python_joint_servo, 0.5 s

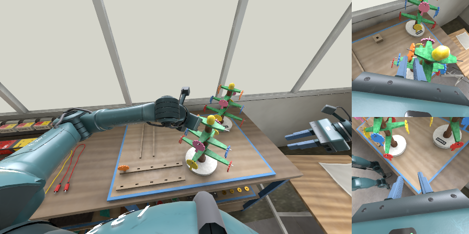R joints 50 67 -44 79 -68 82 -71, 496 -368 243, 15 63 -76, 97 -25 -1, 40. L joints 68 32 -71 122 -141 80 58, 481 23 290, 64 -32 -70, -44 -90 1, 16. Torso joints 479. Base. Camera 113 18 617, 75 16 -64, 21 -98 0
right.servo_j([0.879, 1.161, -0.766, 1.379, -1.193, 1.432, -1.233])
right.gripper.move(0.040)
left.servo_j([1.196, 0.561, -1.243, 2.137, -2.452, 1.400, 1.013])
left.gripper.move(0.016)
torso.move(0.479)
base.move(0.000, 0.000, 0.000)

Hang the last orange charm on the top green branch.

right.servo_j([0.880, 1.161, -0.766, 1.380, -1.193, 1.432, -1.232])
left.servo_j([1.213, 0.709, -1.170, 2.270, -2.253, 1.437, 0.936])
